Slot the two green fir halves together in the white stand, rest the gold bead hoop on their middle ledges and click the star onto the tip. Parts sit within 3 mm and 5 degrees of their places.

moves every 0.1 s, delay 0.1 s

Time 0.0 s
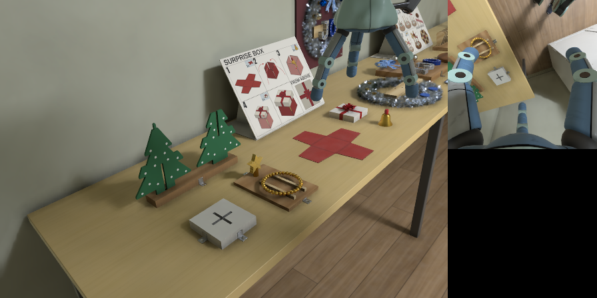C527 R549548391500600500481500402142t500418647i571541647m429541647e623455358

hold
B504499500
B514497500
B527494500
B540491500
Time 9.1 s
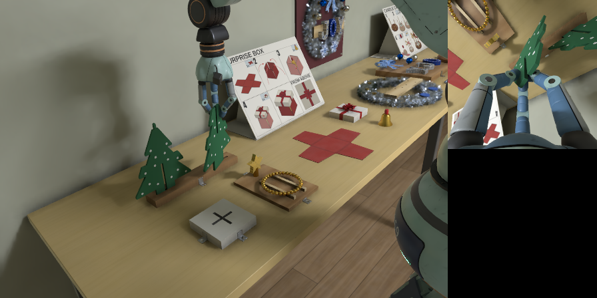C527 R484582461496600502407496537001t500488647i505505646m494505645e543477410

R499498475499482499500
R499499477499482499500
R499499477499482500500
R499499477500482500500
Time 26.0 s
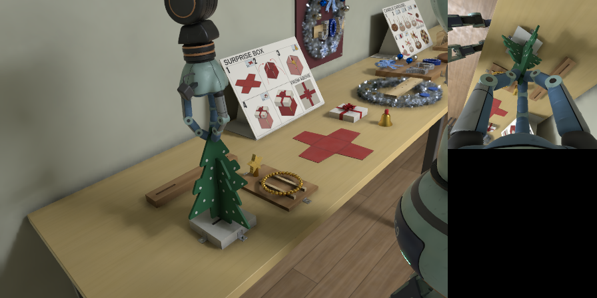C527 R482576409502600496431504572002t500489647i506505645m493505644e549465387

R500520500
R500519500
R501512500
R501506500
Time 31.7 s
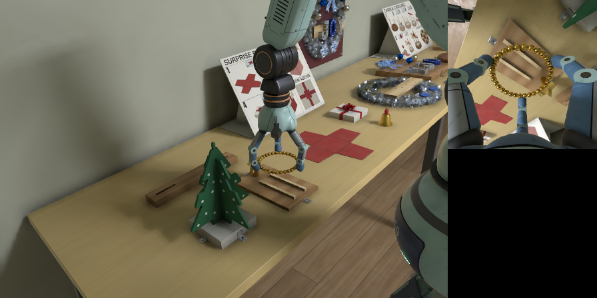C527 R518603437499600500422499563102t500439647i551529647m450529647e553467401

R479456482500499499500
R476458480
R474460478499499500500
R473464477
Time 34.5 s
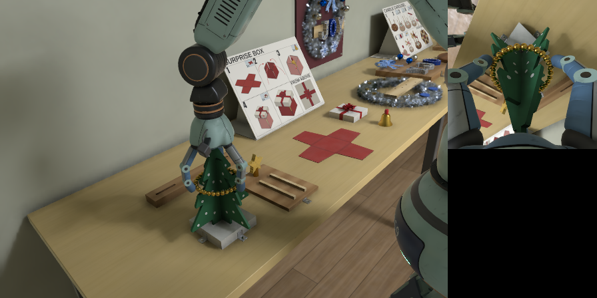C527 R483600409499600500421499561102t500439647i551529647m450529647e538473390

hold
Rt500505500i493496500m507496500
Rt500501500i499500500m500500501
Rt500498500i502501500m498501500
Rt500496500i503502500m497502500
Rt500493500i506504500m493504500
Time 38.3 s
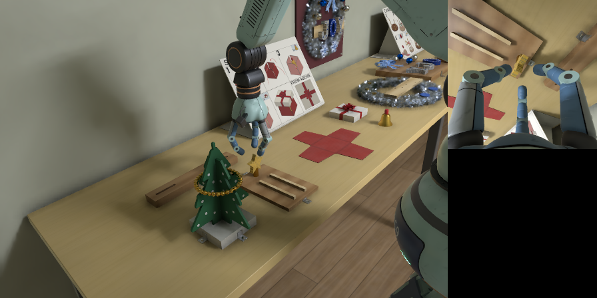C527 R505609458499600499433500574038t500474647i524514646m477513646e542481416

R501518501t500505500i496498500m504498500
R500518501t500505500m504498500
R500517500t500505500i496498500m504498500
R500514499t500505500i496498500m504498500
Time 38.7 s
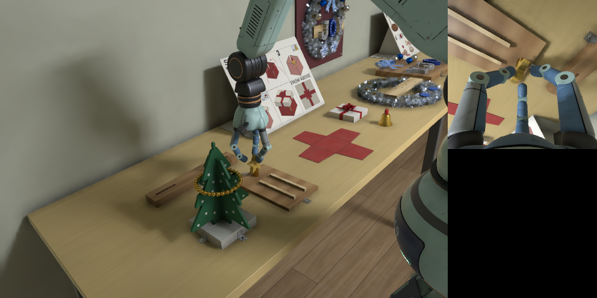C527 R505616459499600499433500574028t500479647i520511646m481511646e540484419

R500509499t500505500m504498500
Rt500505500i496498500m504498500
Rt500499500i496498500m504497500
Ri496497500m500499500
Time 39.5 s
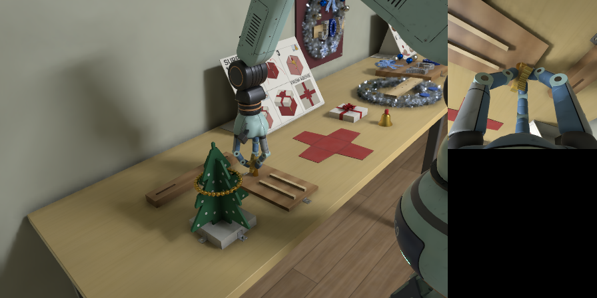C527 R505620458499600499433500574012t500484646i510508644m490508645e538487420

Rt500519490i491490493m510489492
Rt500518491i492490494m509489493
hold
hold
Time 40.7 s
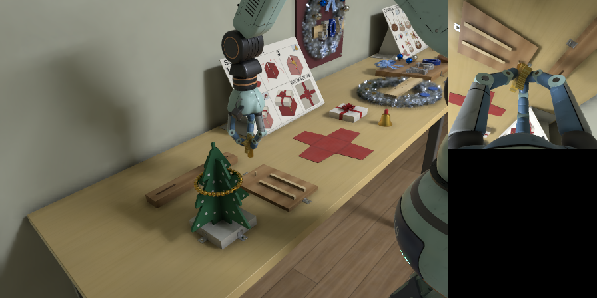C527 R502600452499600500433499574007t500484647i506507643m494507643e545474409

R486465467
R486467466
R485468464498500499500
R485469463
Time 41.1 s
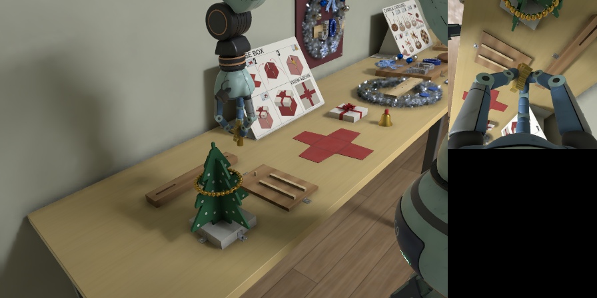C527 R496584438499600499433500574007t500485647i506507643m494507643e550467398

R484471463
R484472463
R485476464
R486480466498500500500
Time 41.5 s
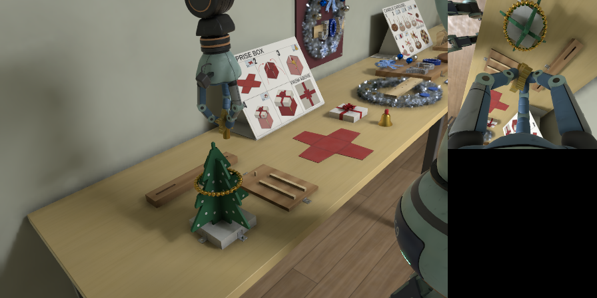C527 R488571422500600498433502574007t500485647i506507643m494507643e554463390

R489488472
R491495480
R495499490i490489492m512489491
hold
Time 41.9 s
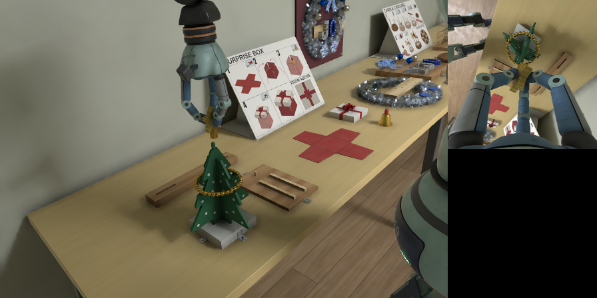C527 R482565410500600497433503574007t500485647i506507643m494507643e554462385

hold
hold
R500503500
R500505499
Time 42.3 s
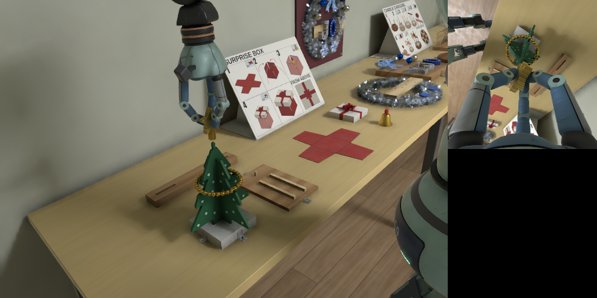C527 R482565410500600496433503574007t500485647i506507643m494507643e554462386

R500506499
R501505500
R501505500
R500504500
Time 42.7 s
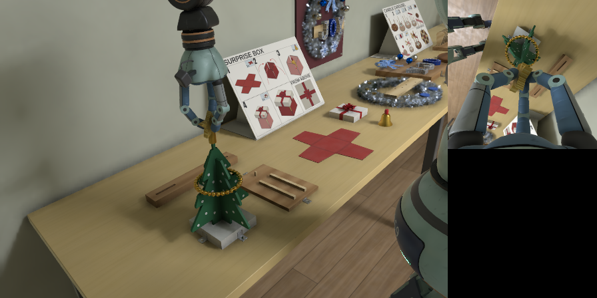C527 R482568409500600496433503574007t500485647i506507643m494507643e553463386

R500503500
hold
hold
hold
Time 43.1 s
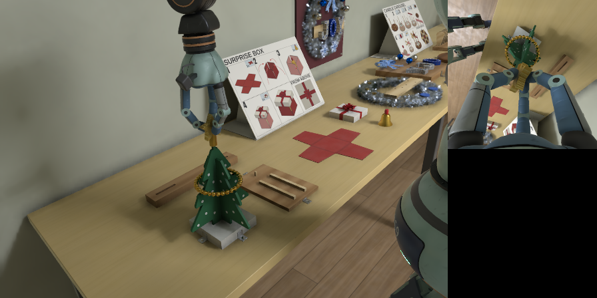C527 R482569409500600496433503574007t500485647i506507643m494507643e553463386

R499503500
R498506501500499500500
R499508501
R500508500
R500510500
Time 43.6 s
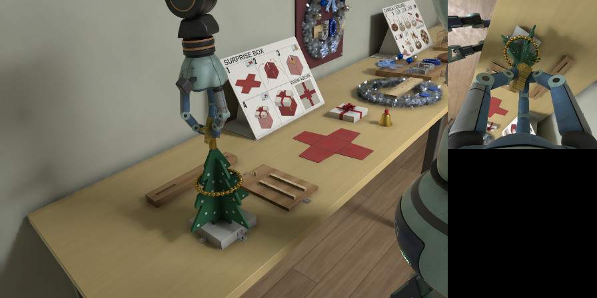C527 R482571410500600496432503573007t500485647i506507643m494507643e552463386

R500513500
R500514500
R501516500i490490493
hold
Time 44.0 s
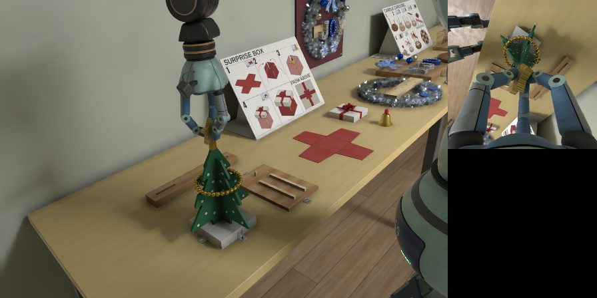C527 R482572410499600496432502573006t500485646i506507642m495507643e551464387

hold
R500512500i491490494
R500508500
R500504500
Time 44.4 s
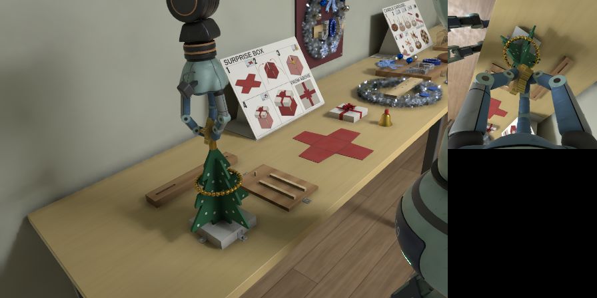C527 R482572410500600496432503573006t500486646i505508641m495508643e551464387

R500501500
R500501500
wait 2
Rt500509496i496495497m505494496
Rt500499500i499500500m501500500
Rt500498500i502501500m498501500
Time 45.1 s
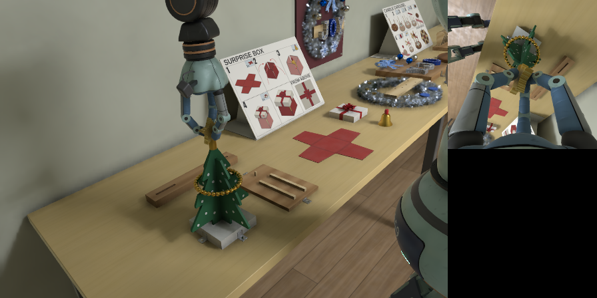C527 R482572409500600496432503573006t500485646i504508642m495508643e551464387

Rt500496500i504502500m496502500
Rt500490500i511504502m489505501
Rt500484500i516506504m484506503
Rt500488500i515505504m485505503
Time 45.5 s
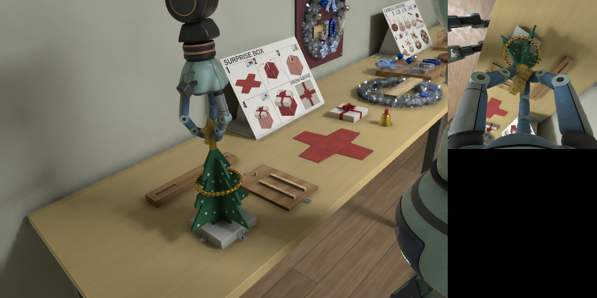C527 R482572410500600496432503573027t500474646i514512644m485513644e551464387

Rt500495500i511503502m489503502
Ri507501501m494501501
hold
R500494500m498500500
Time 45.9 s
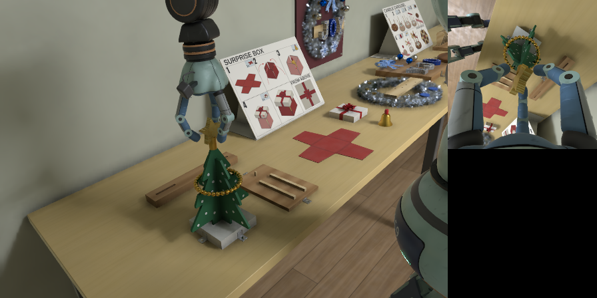C527 R482572410500600496432503573045t500469646i526515646m475516646e551464387

R500483500
R500473500
R500466500
R506465499
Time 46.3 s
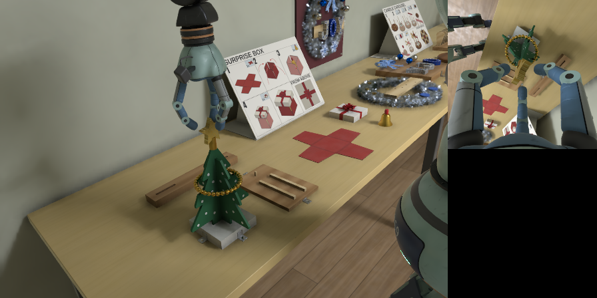C527 R482564409500600496432503573045t500469646i526515646m473516646e554462386

R514466496
R523472494
R530479492
R531484492
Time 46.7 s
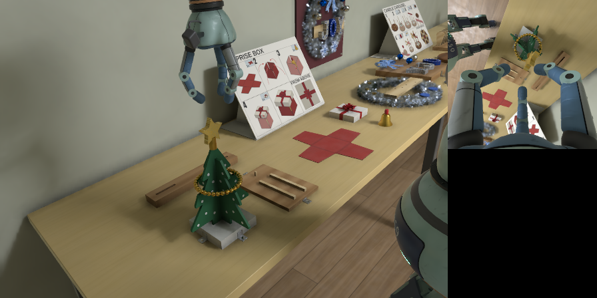C527 R491550407500600496432503573046t500469646i526515646m473516646e568457381

R526489493
R517493496
R507497498
hold
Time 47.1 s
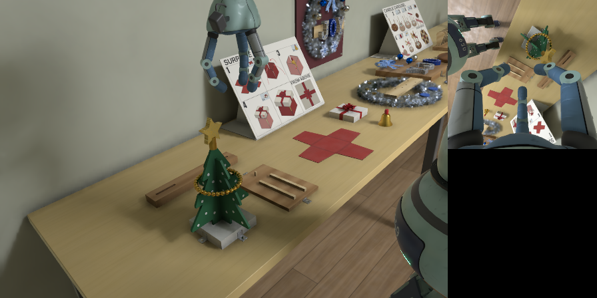C527 R499546404500600496432503573046t500469646i526515646m473516646e576454378

hold
hold
hold
hold
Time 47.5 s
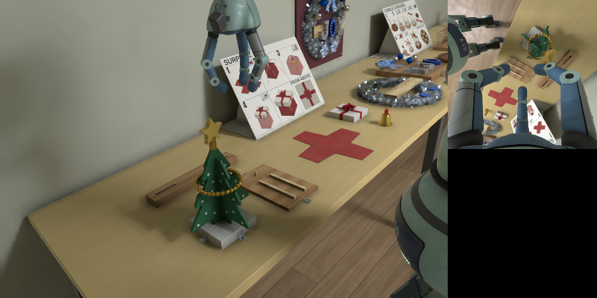C527 R499546404500600496432503573046t500469646i526515646m473516646e575454378

hold
hold
hold
hold
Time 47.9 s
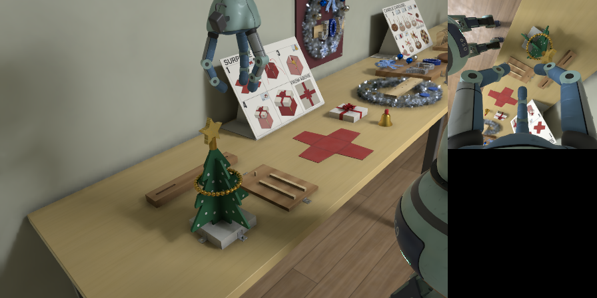C527 R499546404500600496432503573046t500469646i526515646m473516646e575454378

hold
hold
hold
hold
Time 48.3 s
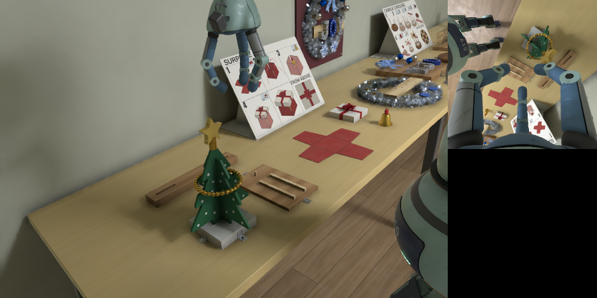C527 R499546404500600496432503573046t500469646i526515646m473516646e575454378

done
